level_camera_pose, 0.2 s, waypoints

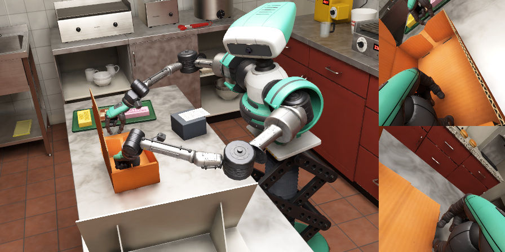R -369 824 1542, -14 99 2, -96 -13 -23, 9, tips 12 30 124, 16 64 125, 6 44 74, -10 40 66, -22 39 59. L -251 824 1207, -1 100 0, 48 1 -88, 19, tips 14 -24 125, 15 -72 126, 7 -43 74, -10 -40 66, -21 -39 60. Base. Camera 842, -3 47 88, 100 6 0
R408706636486599502404487477009t500500500i500500500m500500500r500500500l500500500 L437706552499600500548501412019t500500500i500500500m500500500r500500500l500500500 B500500500

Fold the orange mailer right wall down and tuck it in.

R408707633486599502404487477011t505498500r500500501 L437711551500600500548500412027t505507501i500498500
